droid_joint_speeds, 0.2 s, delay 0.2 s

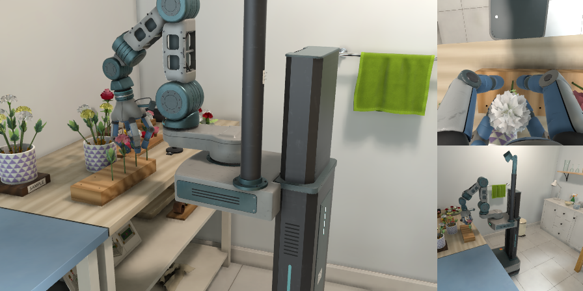R joints -7 4 -8 146 6 50 -49, 407 2 915, -14 -7 -99, 67 73 -15, 36, tips 0 -27 157, 27 0 158, 0 28 157, -26 0 158. Torso joints 584. Base. Camera -454 1178 1385, 41 -86 -31, -90 -43 1

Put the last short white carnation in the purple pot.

[0.00, 0.00, 0.02, 0.00, 0.00, -0.01, 0.00, 0.91, 0.000, 0.010, -0.002, -0.013, 0.000, -0.004, 0.000, -0.013, -0.004, 0.009, 0.000, -0.004, 0.000, 0.000, 0.000, 0.00]
